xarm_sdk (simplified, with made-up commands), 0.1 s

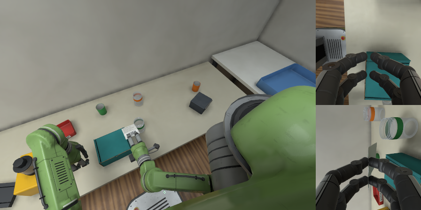R 410 -62 190, 95 -2 -30, -30 1 -95, 0, tips 19 -5 146, 18 6 146, -18 5 146, -18 -6 145. L 410 189 191, 0 0 -100, 100 -1 0, 4, tips 19 10 147, 18 -10 147, -18 -10 147, -18 10 147. Base. Camera 95 -37 852, 52 -28 -81, -48 -88 0
right.set_servo_cartesian([410.0, -61.6, 190.0, -107.7, 0.1, -90.9])
right.set_gripper_position(0)
right.move_thumb(18.5, -4.8, 146.2)
right.move_index(18.4, 6.3, 145.6)
right.move_middle(-18.4, 5.0, 145.7)
right.move_ring(-18.4, -6.1, 145.3)
left.set_servo_cartesian([409.9, 189.2, 191.3, 180.0, 0.0, 89.2])
left.set_gripper_position(28)
left.move_thumb(18.5, 10.4, 146.7)
left.move_index(18.4, -9.7, 146.7)
left.move_middle(-18.4, -9.7, 146.5)
left.move_ring(-18.4, 10.0, 146.6)
base.move(0.0, 0.0, 0.0)

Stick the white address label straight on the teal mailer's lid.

right.set_servo_cartesian([411.0, -56.4, 188.5, -107.7, 0.0, -90.9])
right.move_thumb(18.5, 7.1, 140.3)
right.move_index(18.4, -11.8, 136.0)
right.move_middle(-18.4, -12.3, 136.4)
right.move_ring(-18.4, 10.6, 136.4)
left.set_servo_cartesian([413.8, 189.4, 189.6, 180.0, 0.0, 89.2])
left.set_gripper_position(29)
left.move_middle(-18.4, -10.0, 147.0)
left.move_ring(-18.4, 10.3, 147.1)
base.move(0.0, 0.1, 0.0)
